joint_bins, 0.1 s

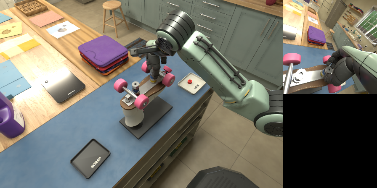R joints -24 17 110 -32 -103 45, 605 130 262, 1 1 -100, 82 -58 0, 32, tips 20 31 148, 31 81 150, 8 82 150, -13 48 80. Torso joints 840. Camera 269 484 704, 49 -42 -76, -68 -74 -3

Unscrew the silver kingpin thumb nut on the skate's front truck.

126 133 121 122 119 145 55 128 130 128 128 126 128 128 126 128 128 128 128 128
